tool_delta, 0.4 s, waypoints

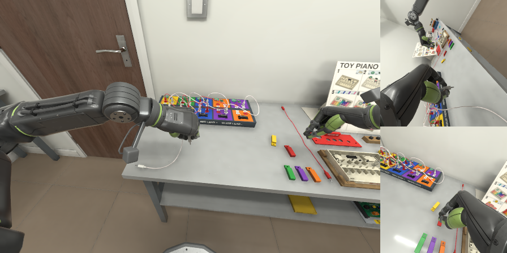R 388 331 332, -36 93 4, 11 0 99, 0, tips 13 39 124, 18 50 125, 6 43 73, -10 40 65, -21 39 58. L -4 325 311, 15 89 43, -99 13 7, 0, tips 16 -37 124, 16 -58 125, 7 -45 64, -10 -42 57, -22 -41 52. Base. Head 6 42. Camera 465, 0 67 74, 100 0 0

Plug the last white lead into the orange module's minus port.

R500500500500500500501t501504499i500501500m500500500r500500500l500500500 L491524494499489522500t501494498i501506498m500500500r500500500l501500500 B500500500
